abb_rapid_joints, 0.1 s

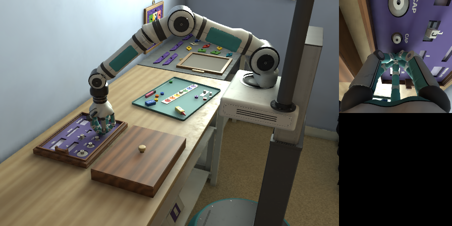R joints -22 62 71 -2 49 75, 663 240 35, -1 -3 -100, 63 -78 2, 10, tips 0 -12 145, 11 -4 146, 7 10 145, -8 12 146, -11 -4 143. Torso joints 733. Base. Camera -74 1402 866, 30 -83 -48, -93 -37 4
MoveAbsJ [-22.2,61.6,71.1,-1.9,48.7,74.6], vmax, fine, tool0;
g_MoveTo 10.3;
Set_thumb [0.0,-11.8,145.2];
Set_index [11.2,-3.5,145.7];
Set_middle [7.2,10.5,145.3];
Set_ring [-8.4,12.3,145.9];
Set_little [-11.4,-3.8,142.5];
Set_torso [732.7];
Set_base [0.0,0.0,0.0];

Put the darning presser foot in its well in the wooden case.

MoveAbsJ [-22.2,61.5,71.2,-1.9,48.6,74.6], vmax, fine, tool0;
g_MoveTo 0.0;
Set_thumb [0.0,-6.8,143.2];
Set_index [6.2,0.5,142.6];
Set_middle [2.2,4.5,141.3];
Set_ring [-0.4,5.3,140.9];
Set_little [-7.4,-2.8,140.5];
Set_base [0.0,-0.1,0.0];
